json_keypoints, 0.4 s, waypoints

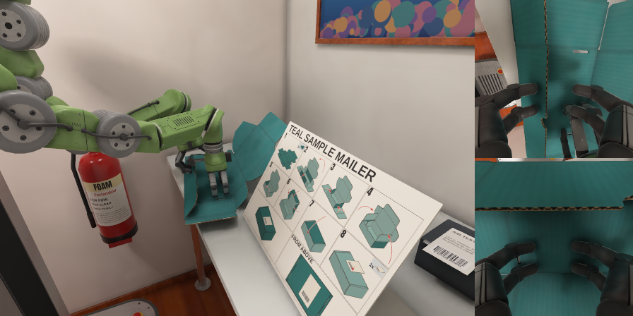R 523 68 2, 1 0 -100, 15 99 0, 49, tips 19 -33 132, 18 32 131, -18 34 131, -18 -33 131. L 483 172 45, 17 -2 -99, 97 -14 17, 47, tips 19 33 132, 18 -30 131, -18 -31 131, -18 33 132. Base. Camera 338 -719 490, 28 86 -42, 94 -34 -7
{"right": {"points": [521.8, 67.2, 121.8, 517.4, 33.3, 1.7, 527.6, 101.9, 2.0], "thumb": [18.5, -33.0, 131.6], "index": [18.4, 32.4, 131.4], "middle": [-18.4, 34.2, 131.5], "ring": [-18.4, -32.9, 131.4]}, "left": {"points": [462.7, 175.3, 163.6, 515.9, 167.6, 51.2, 450.1, 177.2, 39.6], "thumb": [18.5, 33.1, 131.5], "index": [18.4, -30.4, 130.7], "middle": [-18.4, -31.5, 130.9], "ring": [-18.4, 33.2, 131.9]}, "base": [0.0, 0.0, 0.000]}

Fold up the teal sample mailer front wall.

{"right": {"points": [519.4, 65.7, 109.6, 513.4, 27.2, -10.2, 524.3, 103.1, -10.6], "thumb": [17.5, -34.1, 133.6], "index": [18.4, 37.5, 134.4], "middle": [-18.4, 34.1, 133.6], "ring": [-18.4, -32.0, 133.6]}, "left": {"points": [418.6, 180.9, 192.5, 468.8, 174.1, 78.7, 403.6, 183.6, 68.9], "thumb": [18.5, 32.5, 131.0], "index": [18.4, -30.3, 131.6], "middle": [-18.4, -28.1, 130.4], "ring": [-18.4, 33.1, 132.1]}, "base": [0.1, 0.0, 0.000]}
